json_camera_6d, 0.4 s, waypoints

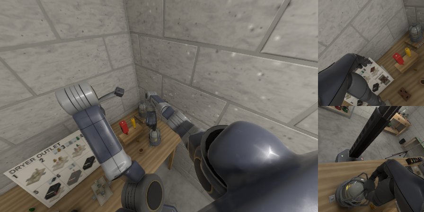R -36 160 786, 0 75 67, 5 67 -74, 14, tips 14 26 124, 15 66 125, 6 45 63, -10 43 56, -22 41 51. L -248 68 470, 0 74 67, 59 54 -60, 96, tips 15 12 123, 21 -106 124, 4 -106 125, -13 -107 122, -28 -104 102. Base. Camera 835, 0 -74 -67
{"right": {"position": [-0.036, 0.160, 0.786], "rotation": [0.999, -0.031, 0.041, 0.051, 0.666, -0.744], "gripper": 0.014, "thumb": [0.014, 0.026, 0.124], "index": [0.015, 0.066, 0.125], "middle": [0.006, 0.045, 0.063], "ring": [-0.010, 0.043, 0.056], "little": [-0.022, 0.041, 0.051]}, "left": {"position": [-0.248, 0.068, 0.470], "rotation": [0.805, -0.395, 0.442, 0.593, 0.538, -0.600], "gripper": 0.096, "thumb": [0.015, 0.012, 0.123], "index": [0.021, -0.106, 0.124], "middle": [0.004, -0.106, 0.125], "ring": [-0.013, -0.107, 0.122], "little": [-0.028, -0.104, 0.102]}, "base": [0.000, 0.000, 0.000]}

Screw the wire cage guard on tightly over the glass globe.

{"right": {"position": [-0.035, 0.162, 0.787], "rotation": [0.999, -0.030, 0.040, 0.050, 0.666, -0.744], "gripper": 0.000, "thumb": [0.017, 0.049, 0.116], "index": [0.019, 0.042, 0.116], "middle": [0.006, 0.045, 0.063], "ring": [-0.010, 0.044, 0.055], "little": [-0.021, 0.041, 0.052]}, "left": {"position": [-0.248, 0.068, 0.470], "rotation": [0.805, -0.395, 0.442, 0.593, 0.538, -0.599], "gripper": 0.096, "thumb": [0.015, 0.012, 0.123], "index": [0.021, -0.106, 0.124], "middle": [0.004, -0.106, 0.125], "ring": [-0.013, -0.107, 0.122], "little": [-0.028, -0.104, 0.102]}, "base": [0.000, 0.000, 0.000]}
